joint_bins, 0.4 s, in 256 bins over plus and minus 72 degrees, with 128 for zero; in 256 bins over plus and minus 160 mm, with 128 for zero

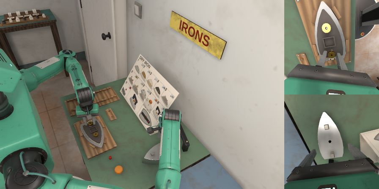R joints 81 40 -81 92 -97 92 58, 637 -218 71, 1 0 -100, 12 99 1, 110. L joints 79 39 -89 136 79 -93 166, 367 121 52, 1 2 -100, -93 36 0, 33. Torso joints 580. Base. Camera 201 -642 936, 41 62 -67, 85 -52 4

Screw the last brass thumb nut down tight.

128 128 128 128 128 128 128 255 131 128 125 128 128 131 96 35 128 128 128 128
